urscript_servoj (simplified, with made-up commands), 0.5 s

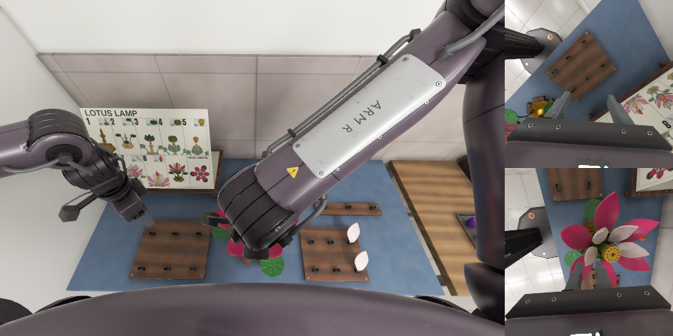R joints 118 3 -110 134 -65 1 -50, 280 -8 251, 19 -2 -98, 98 -4 19, 24. L joints 123 74 -132 131 -77 0 -83, 345 300 231, 0 0 -100, 73 68 0, 70. Torso joints 832. Base. Head 0 54. Camera 128 4 741, 58 0 -81, 0 -100 0
right: servoj([2.0680, 0.0524, -1.9166, 2.3382, -1.1397, 0.0111, -0.8677])
right: rq_move(200)
left: servoj([2.1465, 1.2869, -2.3038, 2.2798, -1.3355, -0.0015, -1.4529])
left: rq_move(93)
set_torso([0.832])
set_base([0.000, 0.000, 0.0000])
set_head([0.0003, 0.9458])

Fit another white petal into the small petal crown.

right: servoj([2.1268, 0.5202, -2.0845, 2.3571, -1.1000, 0.1679, -1.3558])
left: servoj([2.1463, 1.2904, -2.3050, 2.2786, -1.3353, -0.0029, -1.4572])
set_base([0.000, 0.000, 0.0002])
set_head([0.0016, 0.9458])
